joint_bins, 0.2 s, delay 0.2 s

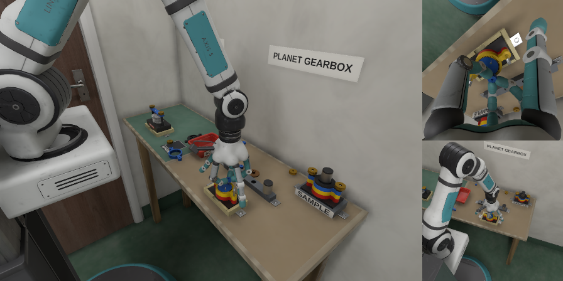R joints 20 29 127 0 25 -22, 443 -140 62, 0 0 -100, 100 3 0, 10, tips 0 -14 132, 95 -31 143, 8 10 132, -8 11 132, -90 -29 145. Torso joints 706. Base. Camera 106 -549 511, 49 72 -50, 82 -57 -2

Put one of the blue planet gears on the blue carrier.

128 130 128 128 126 128 0 128 128 128 128 128 128 128 128 128 129 129 128 128 128 128 128 128 128 128
